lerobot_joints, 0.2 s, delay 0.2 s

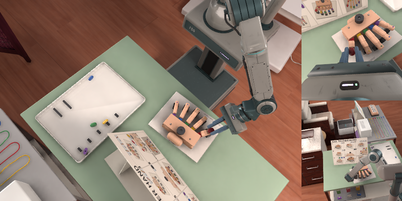R joints -25 48 36 110 91 -67 144, 487 320 917, 62 -29 -72, -43 -90 0, 19. Torso joints 560. Base. Camera 929 329 1904, -33 -24 -91, -71 70 7
{"j1.pos": -25.4, "j2.pos": 48.3, "j3.pos": 36.2, "j4.pos": 109.9, "j5.pos": 91.5, "j6.pos": -67.1, "j7.pos": 143.8, "grip.pos": 17, "t1.pos": 560.3, "forward.pos": 0.0, "left.pos": 0.0, "turn_left.pos": 0.0}

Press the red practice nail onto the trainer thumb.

{"j1.pos": -26.0, "j2.pos": 49.6, "j3.pos": 35.5, "j4.pos": 109.6, "j5.pos": 90.5, "j6.pos": -66.9, "j7.pos": 144.9, "grip.pos": 9, "t1.pos": 560.1, "forward.pos": 0.0, "left.pos": 0.0, "turn_left.pos": 0.0}
